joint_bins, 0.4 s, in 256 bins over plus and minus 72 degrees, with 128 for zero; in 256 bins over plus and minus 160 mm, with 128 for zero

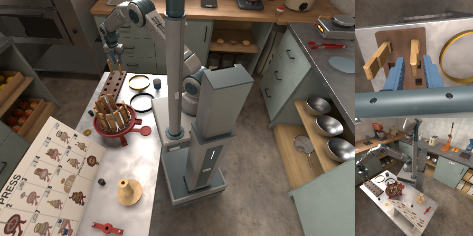R joints -37 49 -2 76 2 56 55, 564 362 121, 0 0 -100, -36 -93 0, 28. Torso joints 499. Base. Camera -516 276 840, 58 -18 -80, -28 -96 1

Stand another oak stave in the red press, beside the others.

128 128 128 128 128 128 128 0 128 128 128 128
